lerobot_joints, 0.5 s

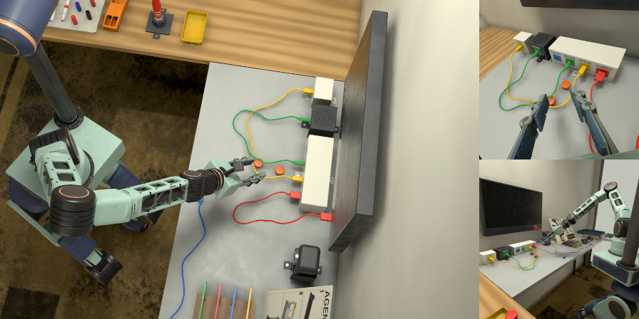R joints 34 45 64 127 -4 -1 124, 467 314 120, 28 69 -66, 93 -36 1, 46. Torso joints 311. Base. Camera 735 -241 1721, -18 32 -93, 83 56 3
{"j1.pos": 34.1, "j2.pos": 45.2, "j3.pos": 63.7, "j4.pos": 126.8, "j5.pos": -3.6, "j6.pos": -1.4, "j7.pos": 124.4, "grip.pos": 33, "t1.pos": 310.9, "forward.pos": 0.0, "left.pos": 0.0, "turn_left.pos": 0.0}

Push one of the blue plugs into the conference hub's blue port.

{"j1.pos": 51.4, "j2.pos": 59.5, "j3.pos": 72.8, "j4.pos": 121.3, "j5.pos": -13.6, "j6.pos": 26.4, "j7.pos": 106.5, "grip.pos": 36, "t1.pos": 311.0, "forward.pos": 0.1, "left.pos": 0.0, "turn_left.pos": 0.0}
